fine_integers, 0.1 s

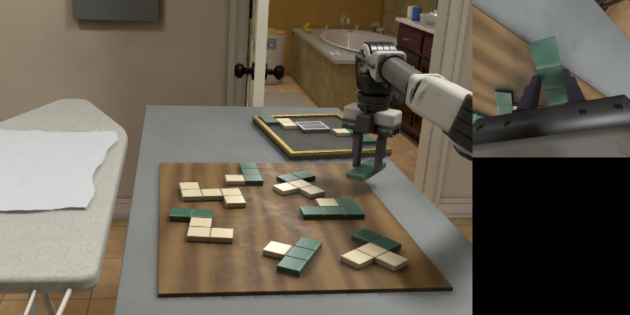R 526 -135 63, -1 0 -100, -65 76 1, 37. Base. Camera 1121 1035 495, -24 -92 -32, -97 24 4
52563,-13473,6308,10856,-29415,-110,3731,0,0,0

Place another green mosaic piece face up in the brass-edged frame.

53178,-17794,7308,12379,-28803,-105,2476,-12,-6,0
